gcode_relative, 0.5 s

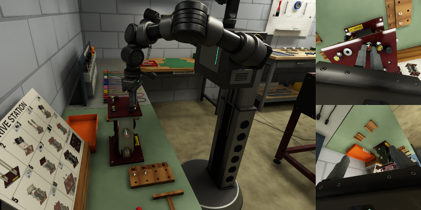R 455 -333 1122, 25 40 -88, -85 53 0, 100. L 569 179 1026, 0 0 -100, 50 87 -1, 12. Camera 667 950 1394, -24 -87 -43, -97 24 4

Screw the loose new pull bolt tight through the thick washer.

T2 G91 G1 X-2.4 Y-3.0 Z-0.3 A0.0 B0.0 C-36.6 S7.8
